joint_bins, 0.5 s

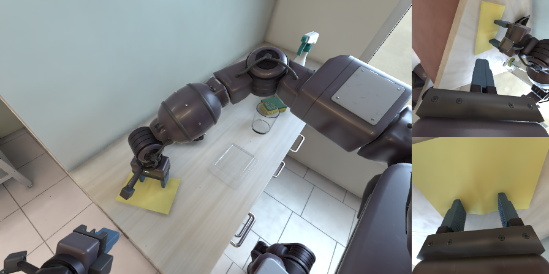R joints 114 25 -98 81 -82 67 -44, 645 96 870, 0 0 -100, 85 52 0, 60. L joints 63 105 -56 133 109 -26 66, 541 270 984, 35 -61 -71, 36 -61 71, 0. Torso joints 157. Camera 353 229 1441, 41 -50 -76, -71 -70 8

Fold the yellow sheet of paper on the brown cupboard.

127 126 128 124 131 131 125 163 128 128 128 128 129 128 127 0 128
